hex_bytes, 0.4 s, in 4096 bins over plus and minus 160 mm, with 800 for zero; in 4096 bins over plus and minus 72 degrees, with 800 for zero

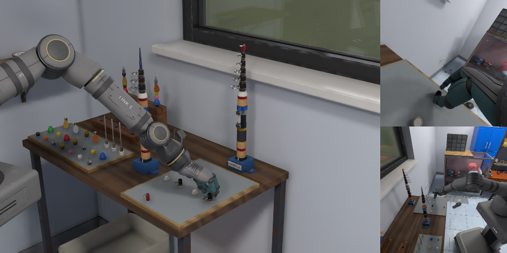R 39 707 1259, 24 91 33, 81 0 -59, 11, tips 13 23 105, 13 56 106, 6 36 63. Base. Camera 748, -1 38 92, 100 2 0

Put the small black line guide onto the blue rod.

7DF7FC851800800800DDB800800800800800800800800800800800800
